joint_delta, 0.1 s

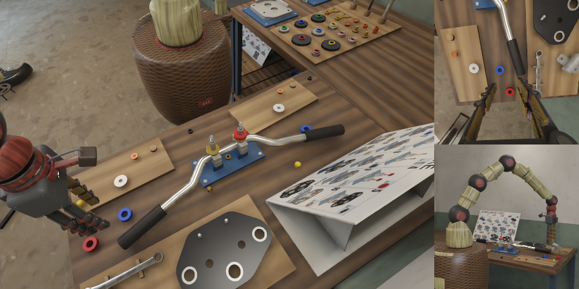R joints 37 31 14 86 0 49 54, 544 -389 979, -1 1 -100, 100 -2 -1, 50. Torso joints 252. Camera 807 -197 1422, -54 20 -82, 43 90 -7

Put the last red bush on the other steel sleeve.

R527559493441496502476500
